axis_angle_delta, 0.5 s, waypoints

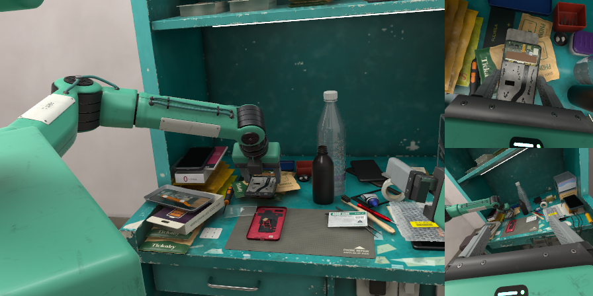R 515 -76 309, 52 85 -13, 81 -53 -24, 110. L 695 560 57, 38 38 -84, 71 -70 0, 70. Camera 96 -348 516, 45 83 -32, 86 -50 -9

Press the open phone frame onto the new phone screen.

right position: 0.0 0.0 0.0; rotation: 0.61 -0.79 -0.09 0.1
left position: 1.9 2.1 -0.4; rotation: -0.76 0.62 0.22 2.0; gripper: 5.2
